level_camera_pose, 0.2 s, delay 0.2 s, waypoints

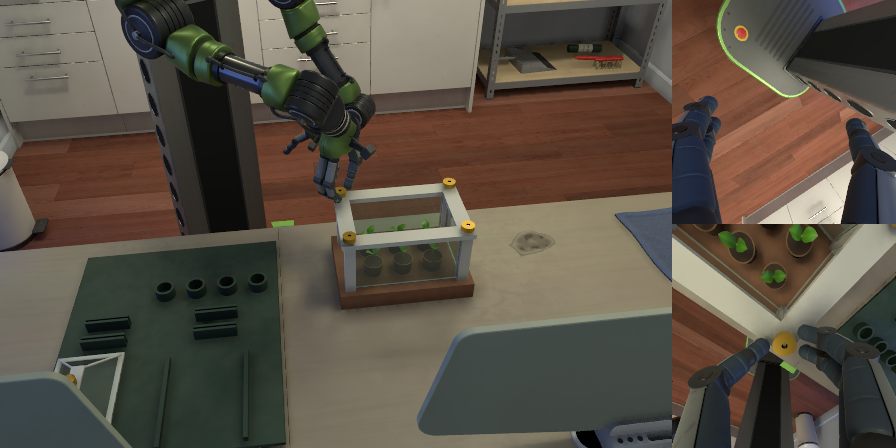R -11 711 991, 0 100 -1, -63 -1 -77, 29, tips 0 -24 146, 12 22 147, -12 23 147. L -97 936 1428, -31 94 14, -86 -34 38, 126, tips 0 75 145, 12 -74 147, -12 -74 147. Base. Camera 1640, -2 63 78, 100 3 0
R497678498500600499437499423029t500500500i500500500m500500500 L476734607469594514414466538126t500500500i500500500m500500500 B500500500

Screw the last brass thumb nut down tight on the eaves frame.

R497678498501600499534499406030t500499500 L476734607469594514413467537126
